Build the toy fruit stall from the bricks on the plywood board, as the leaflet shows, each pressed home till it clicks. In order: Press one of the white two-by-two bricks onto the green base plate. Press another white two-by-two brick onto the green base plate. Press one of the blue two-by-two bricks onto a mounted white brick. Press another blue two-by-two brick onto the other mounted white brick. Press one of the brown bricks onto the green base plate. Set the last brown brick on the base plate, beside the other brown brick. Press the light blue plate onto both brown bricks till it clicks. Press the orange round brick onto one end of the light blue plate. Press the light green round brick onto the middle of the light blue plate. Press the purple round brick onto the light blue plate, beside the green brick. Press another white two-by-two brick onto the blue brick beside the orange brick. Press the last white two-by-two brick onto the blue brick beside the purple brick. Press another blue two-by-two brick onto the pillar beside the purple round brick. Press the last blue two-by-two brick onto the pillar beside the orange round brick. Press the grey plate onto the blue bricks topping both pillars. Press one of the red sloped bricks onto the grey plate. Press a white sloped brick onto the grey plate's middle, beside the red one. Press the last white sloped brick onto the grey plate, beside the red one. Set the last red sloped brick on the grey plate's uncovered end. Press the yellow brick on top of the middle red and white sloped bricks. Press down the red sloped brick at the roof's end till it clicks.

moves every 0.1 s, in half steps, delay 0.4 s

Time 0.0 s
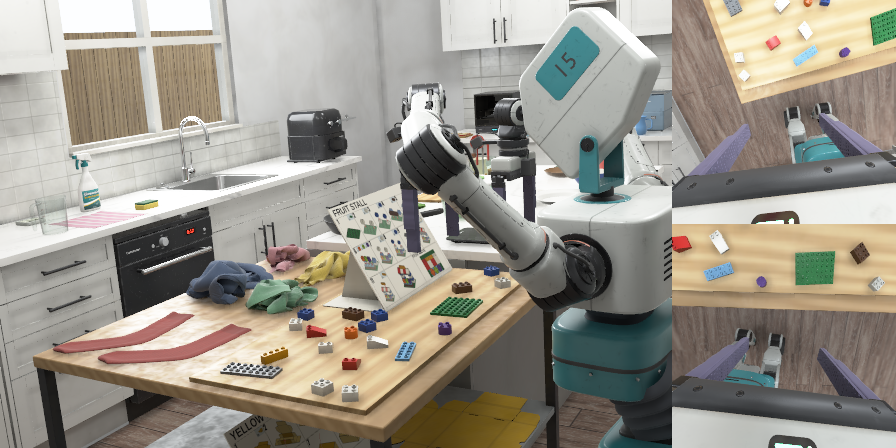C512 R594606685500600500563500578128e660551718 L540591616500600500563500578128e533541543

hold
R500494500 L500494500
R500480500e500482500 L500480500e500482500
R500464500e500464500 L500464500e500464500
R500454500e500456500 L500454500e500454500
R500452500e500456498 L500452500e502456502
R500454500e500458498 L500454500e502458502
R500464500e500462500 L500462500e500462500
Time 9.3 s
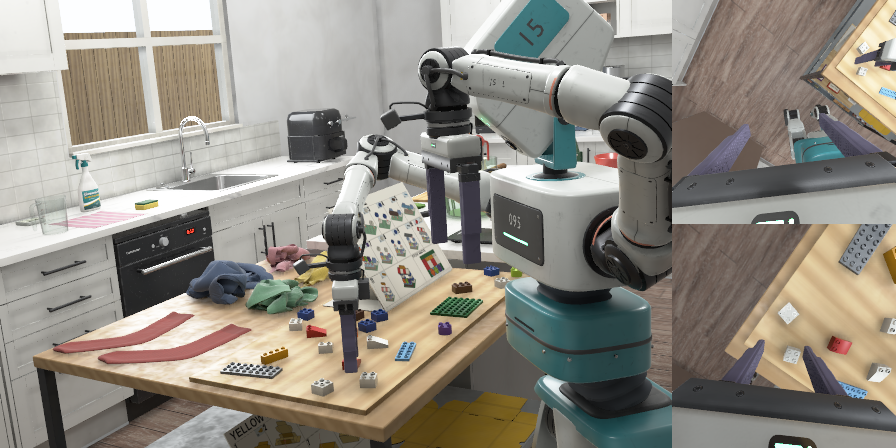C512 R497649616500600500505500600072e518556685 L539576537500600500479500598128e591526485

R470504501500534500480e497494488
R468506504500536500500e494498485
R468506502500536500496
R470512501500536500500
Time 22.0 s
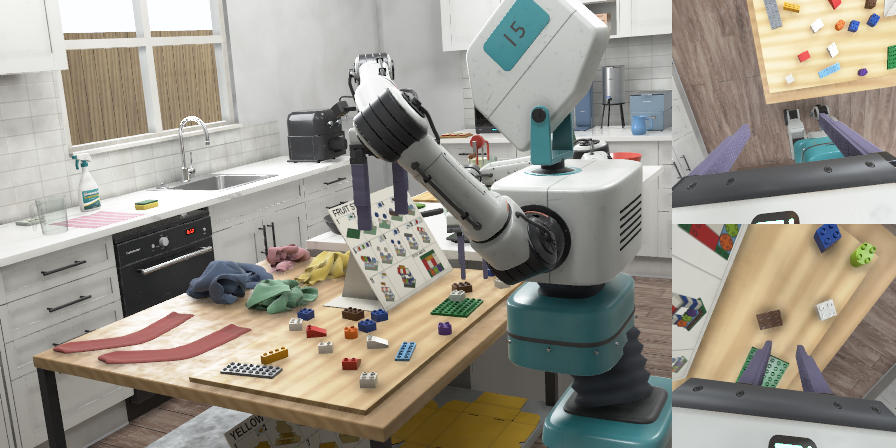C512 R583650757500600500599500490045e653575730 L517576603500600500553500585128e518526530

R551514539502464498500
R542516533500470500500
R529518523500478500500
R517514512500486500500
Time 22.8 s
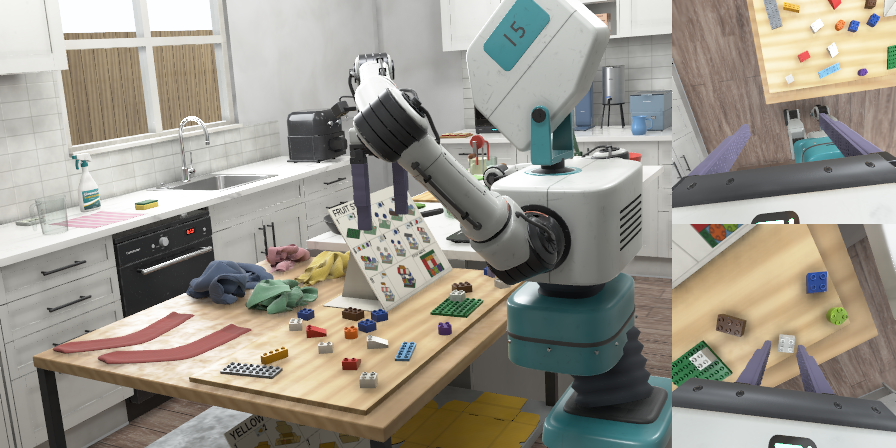C512 R602655771500600499594500535048e662579727 L517576603500600500553500585128e518526530

R500500500
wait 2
R500512502502498500500
R500522502502496500500
R500526502
R500522502500498500500
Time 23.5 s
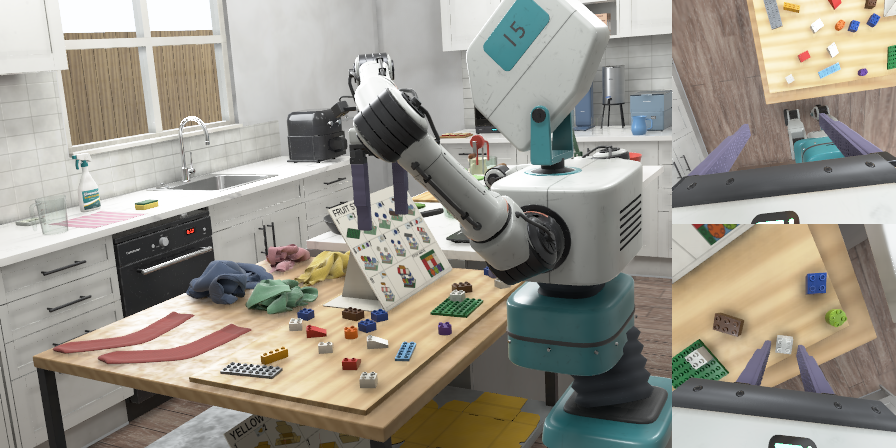C512 R602655771500600500594500535048e662579727 L517576603500600500553500585128e518526530

R500516500
R500510500
hold
hold
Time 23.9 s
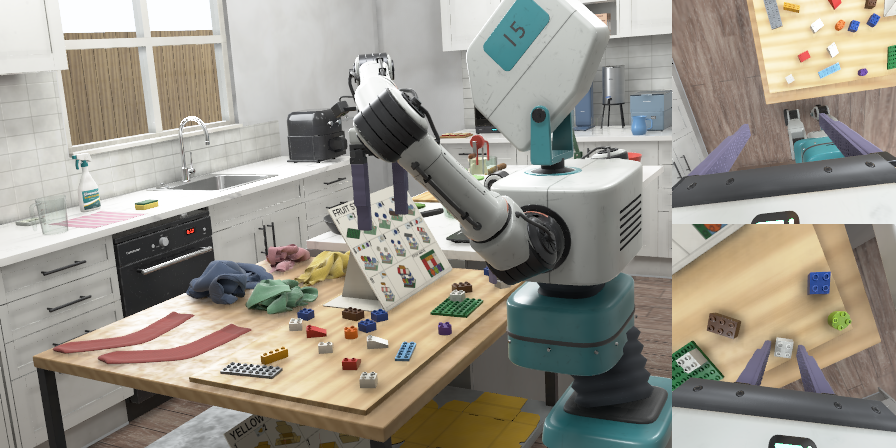C512 R602660771500600500593500537048e661580727 L517576603500600500553500585128e518526530

R500500500500500500471
hold
hold
hold
R500498500
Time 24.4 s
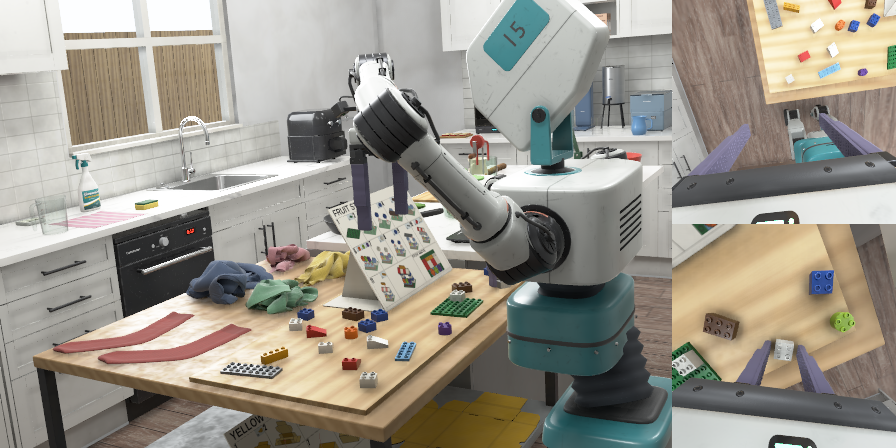C512 R602661771500600500593500537048e661580727 L517576603500600500553500585128e518526530

R500490500
R500482500
R500478500
R500478500
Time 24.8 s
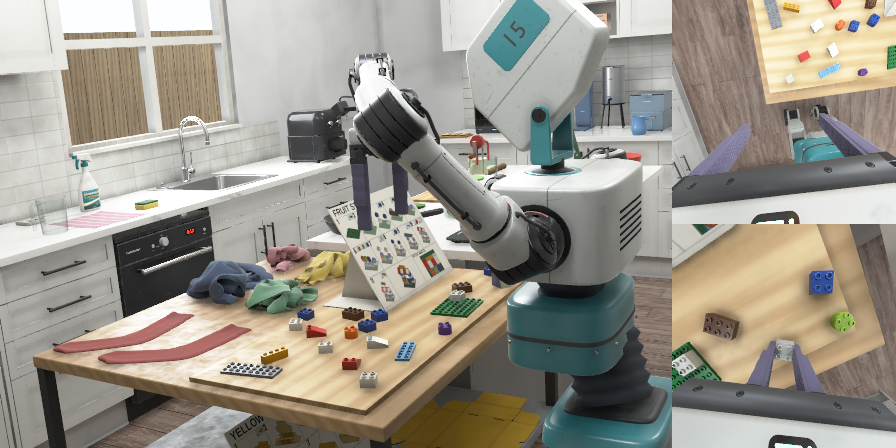C512 R602661771500600500593500537030e661580727 L517576603500600500553500585128e518526530

R500486500
hold
hold
hold
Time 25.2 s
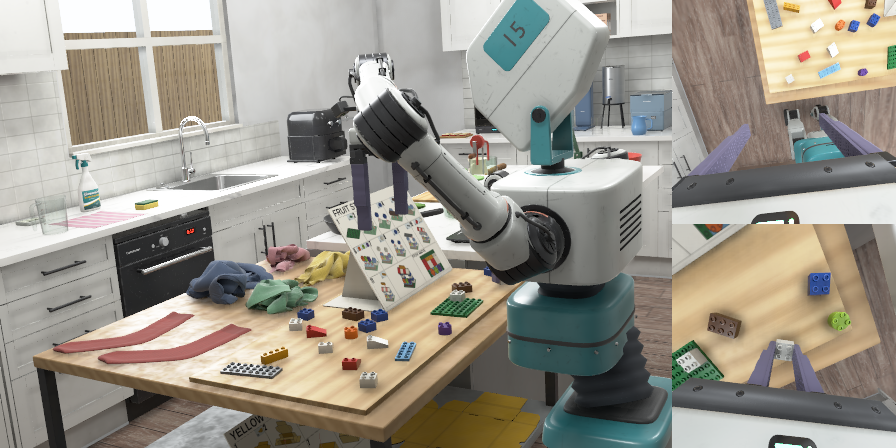C512 R602657771500600501593500537030e662580727 L517576603500600500553500585128e518526530

R482486482500492500500
R463470462500482500500
R445464444500476500500e483484506
R434468429498472500500e475476507
R427474422498468500500
